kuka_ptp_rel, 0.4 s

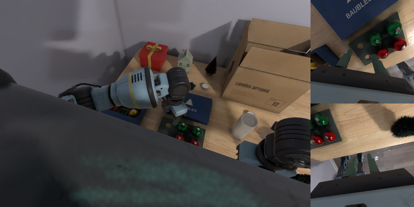R joints 70 50 -82 136 -112 94 -96, 275 -187 949, 0 -1 -100, 0 -100 1, 30. L joints 56 20 -64 95 50 -100 18, 417 77 875, 1 0 -100, -70 -71 0, 60. Torso joints 515. Base. Head 21 54. Camera 83 25 1429, 54 21 -81, 35 -94 0

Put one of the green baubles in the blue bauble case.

R: PTP_REL {A1 -0.01, A2 0.04, A3 0.01, A4 -0.02, A5 0.01, A6 -0.04, A7 -0.06}
L: PTP_REL {A1 0.49, A2 -7.43, A3 -2.07, A4 -7.30, A5 -2.55, A6 1.64, A7 0.99}
